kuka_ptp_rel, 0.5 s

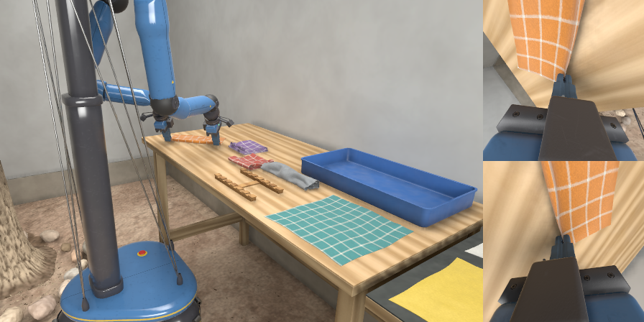R joints -32 1 87 6 -63 -104, 451 43 16, 31 30 -90, 64 63 43, 3. L joints -27 -33 114 -25 -74 -13, 277 217 18, 31 30 -90, -64 -64 -43, 3. Torso joints 766. Base. Camera -331 -1378 478, 52 79 -32, 84 -54 1

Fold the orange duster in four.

R: PTP_REL {A1 0.22, A2 -0.79, A3 1.34, A4 0.11, A5 -0.56, A6 -0.15}
R: GRIP(21.8)
L: PTP_REL {A1 -1.88, A2 -0.30, A3 0.56, A4 -0.22, A5 -0.99, A6 1.62}
L: GRIP(21.8)
